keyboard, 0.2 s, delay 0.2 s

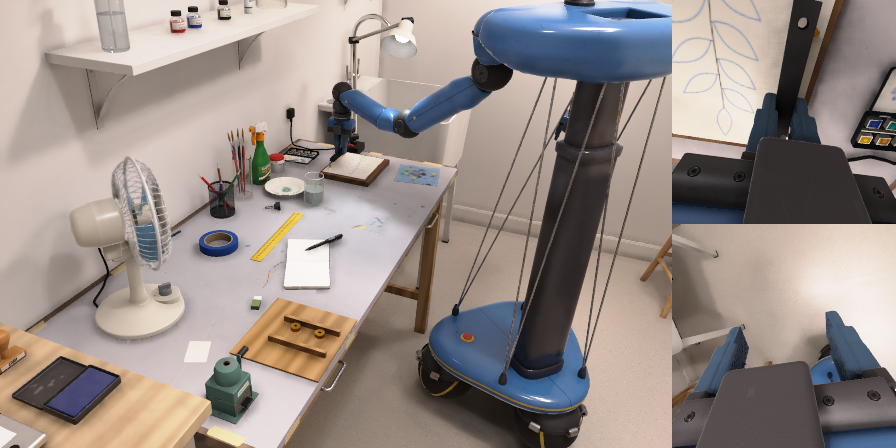R 919 793 2137, 9 90 42, 83 16 -53, 80. L 36 828 2077, 0 100 0, -92 0 38, 17. Base. Camera 1660, 1 48 87, 100 -2 0

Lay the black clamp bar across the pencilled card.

R> d1 L> x17
